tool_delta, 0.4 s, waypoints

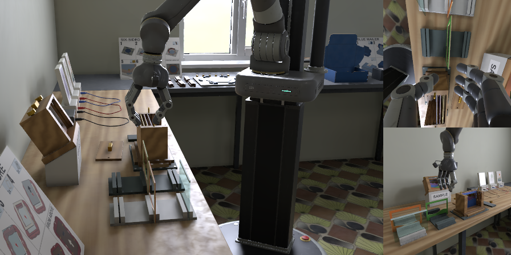R -136 394 1396, -10 99 -1, -98 -10 -18, 38, tips 0 -32 176, 30 30 178, 0 29 178, -30 29 178. Base. Camera 596, 0 29 96, 100 -2 0

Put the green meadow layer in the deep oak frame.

R568510501500500500501t500499500i500500500m500500500r500501500 B500500500
